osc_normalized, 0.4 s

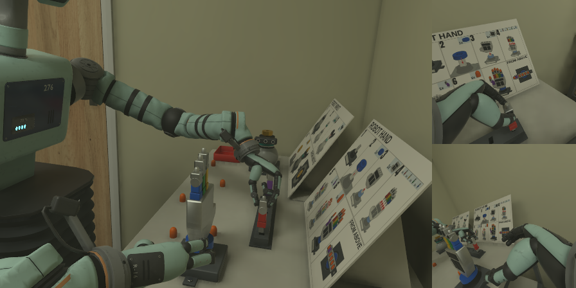R 571 -281 152, -11 92 -38, 98 16 8, 63, tips 12 1 104, 18 77 105, 3 77 105. L 670 17 100, 0 -55 -84, -100 0 0, 6, tips 13 -25 104, 13 -51 105, 6 -36 60. Base. Camera 707 -669 411, -21 94 -26, 97 22 4

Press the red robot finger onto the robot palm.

[0.000, 0.000, 0.000, 0.000, 0.000, 0.000, -0.58, 0.000, 0.000, 0.000, 0.000, 0.000, 0.000, 0.000, 0.000, 0.000, -0.173, -0.144, 0.403, 0.000, 0.000, 0.000, 1.00, 0.000, 0.000, 0.000, 0.000, 0.000, 0.000, 0.000, -0.001, -0.023, 0.000, 0.000, 0.000]
